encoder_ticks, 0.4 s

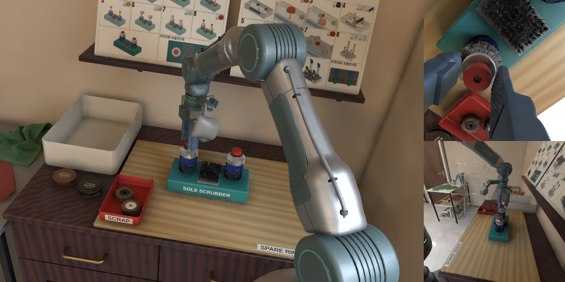R joints -24 48 76 0 58 -90, 623 271 174, -4 -2 -100, -91 -41 5, 37. Torso joints 329. Camera -409 270 855, 84 -5 -54, 1 -99 11
1770,2588,2917,2050,2713,1029,37,329

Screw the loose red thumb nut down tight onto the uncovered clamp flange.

1772,2594,2906,2019,2710,493,37,329
